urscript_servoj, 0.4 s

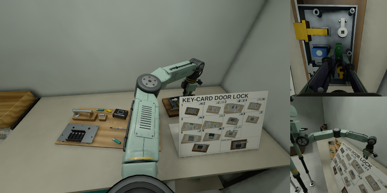R joints 3 99 100 59 -103 -87 -156, 789 -344 816, 0 2 -100, 100 10 0, 13. Torso joints 612. Base. Camera 240 -9 1349, 74 -8 -66, -10 -99 0
servoj([0.0502, 1.7269, 1.7538, 1.0229, -1.7917, -1.5118, -2.7216])
rq_move(227)
set_torso([0.612])
set_base([0.000, 0.000, 0.0000])

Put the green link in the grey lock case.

servoj([0.0526, 1.7482, 1.7329, 1.0145, -1.7968, -1.5432, -2.7185])
rq_move(241)
set_base([0.000, 0.000, 0.0001])
